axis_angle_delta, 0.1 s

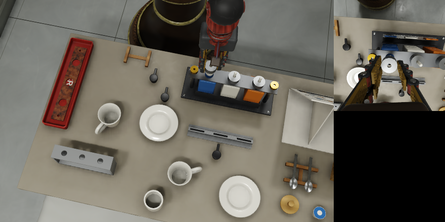R 458 395 193, 0 0 -100, -48 88 0, 34. Camera 965 582 1221, -29 -19 -94, -57 82 0

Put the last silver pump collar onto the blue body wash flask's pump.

position: 0.0 0.0 -0.5; rotation: 0.61 -0.77 -0.22 0.1; gripper: 2.8
